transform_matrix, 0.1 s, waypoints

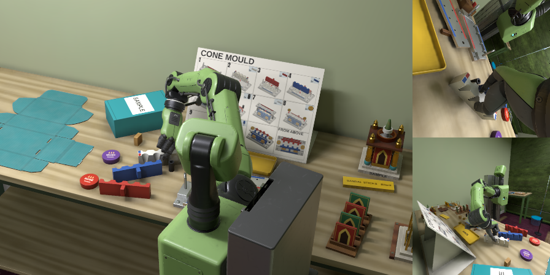R 463 -460 40, 33 26 -91, -62 79 0, 11, tips 15 29 124, 15 65 125, 6 44 67, -10 41 59. Base. Camera -420 810 1180, 41 -71 -57, -86 -50 1
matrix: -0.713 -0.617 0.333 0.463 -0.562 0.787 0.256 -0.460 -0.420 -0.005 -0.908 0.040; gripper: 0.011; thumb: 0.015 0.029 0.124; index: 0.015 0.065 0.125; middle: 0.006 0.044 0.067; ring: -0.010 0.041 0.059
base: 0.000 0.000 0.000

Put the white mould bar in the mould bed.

matrix: -0.713 -0.617 0.333 0.463 -0.562 0.787 0.255 -0.460 -0.420 -0.005 -0.908 0.055; gripper: 0.000; thumb: 0.017 0.050 0.117; index: 0.018 0.045 0.118; middle: 0.006 0.044 0.064; ring: -0.010 0.042 0.056
